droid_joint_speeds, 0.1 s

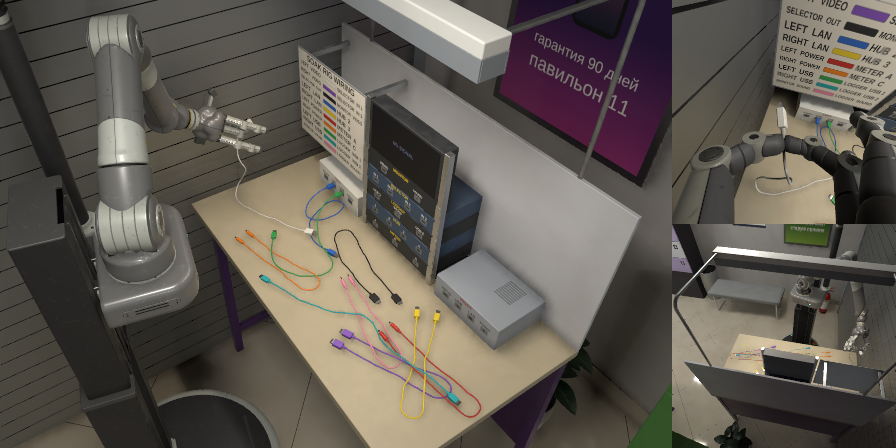R joints -78 42 -3 109 95 -53 62, 410 566 273, 80 25 -54, 37 -92 13, 0, tips 0 -11 158, 30 94 176, 0 8 160, -30 95 176. Torso joints 954. Camera 146 -994 1338, 25 68 -69, 94 -35 0

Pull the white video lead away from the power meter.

[-0.13, -0.42, 0.01, 0.24, 0.10, -0.17, -0.04, 1.00, 0.000, 0.000, 0.000, 0.000, 0.000, 0.000, 0.000, 0.000, 0.000, 0.000, 0.000, 0.000, 0.000]
